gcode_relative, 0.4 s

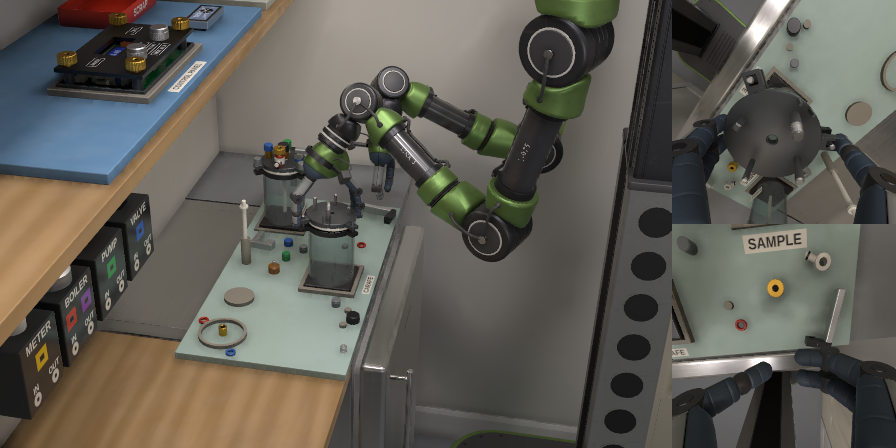R 424 -121 108, 0 0 -100, 0 -100 0, 21, tips 0 -20 130, 12 19 130, -12 19 131. L 497 106 171, 1 1 -100, 82 57 1, 109, tips 0 61 145, 12 -65 147, -12 -65 146. Base. Camera 124 1795 1117, 18 -85 -49, -98 -21 0

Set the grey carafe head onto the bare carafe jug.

T1 G91 G1 X0.0 Y0.0 Z0.0 A0.0 B0.0 C0.0 S21.0
T2 G91 G1 X1.3 Y0.3 Z10.8 A0.0 B0.0 C0.0 S94.6
